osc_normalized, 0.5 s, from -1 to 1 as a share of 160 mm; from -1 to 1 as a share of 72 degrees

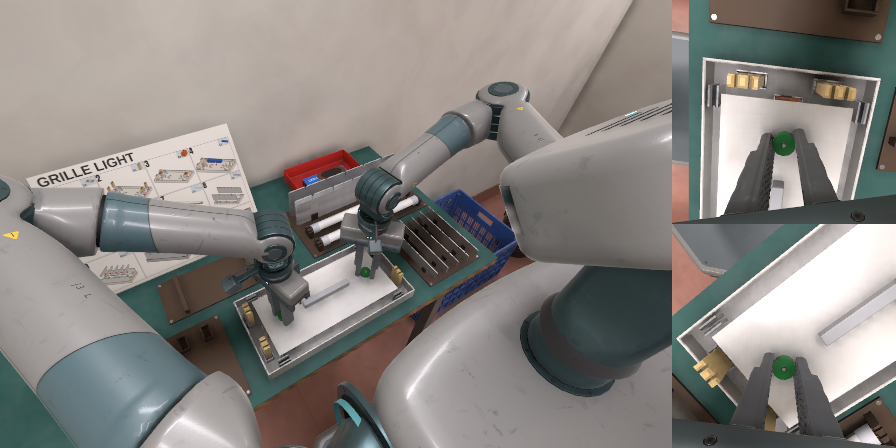R 424 -105 46, 0 0 -100, 68 73 0, 23. L 417 115 46, 0 0 -100, 96 29 0, 23. Base. Camera 54 221 734, 57 -37 -73, -51 -86 3

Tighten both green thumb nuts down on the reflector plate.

[0.000, 0.000, 0.000, 0.000, 0.000, 0.000, 0.45, 0.000, -0.006, 0.000, 0.000, 0.000, 0.000, 0.45, 0.000, 0.000, 0.000]
